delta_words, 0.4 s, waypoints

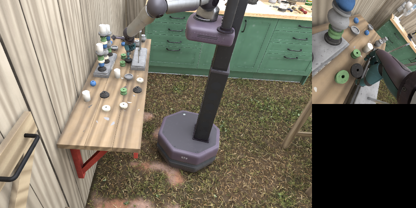R -154 761 1456, 3 100 1, -10 0 100, 50, tips 15 2 125, 15 91 126, 6 44 74, -10 40 66, -21 39 60. Base. Camera 1625, 4 64 77, 100 -6 0

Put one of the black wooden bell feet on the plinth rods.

R right 1 down 18 near 1 tipright 1 close 1t500500500i500500500m500499500r500500500l500500500 B500500500
